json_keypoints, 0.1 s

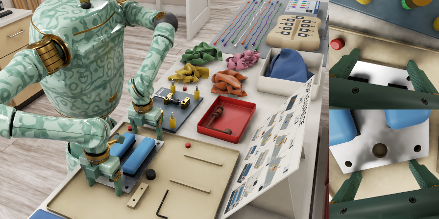R 403 -418 16, 0 -3 -100, 100 1 0, 90. L 402 -149 17, -1 5 -100, 100 1 -1, 90. Base. Camera 882 -894 737, -39 72 -57, 90 44 -6
{"right": {"points": [402.2, -414.4, 136.4, 347.9, -418.7, 16.3, 457.5, -417.6, 16.7]}, "left": {"points": [403.1, -154.3, 136.7, 457.5, -148.0, 16.4, 347.1, -149.3, 17.1]}, "base": [0.0, 0.0, 0.000]}

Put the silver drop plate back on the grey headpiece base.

{"right": {"points": [402.0, -407.3, 135.8, 347.9, -408.6, 15.5, 457.4, -407.6, 16.1]}, "left": {"points": [402.9, -161.2, 136.2, 457.0, -158.4, 15.8, 346.6, -159.6, 16.7]}, "base": [0.1, 0.3, 0.000]}
